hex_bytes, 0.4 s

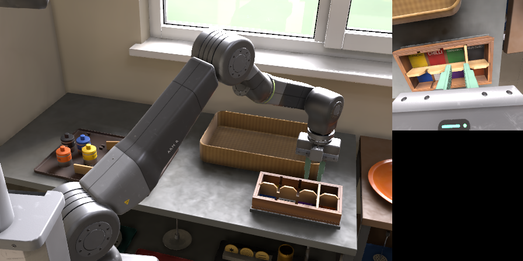R 333 755 1016, 0 100 1, 94 0 -34, 24. Base. Camera 858, 0 51 86, 100 0 0

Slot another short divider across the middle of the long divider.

85A3727657F5802A00C8C800800800
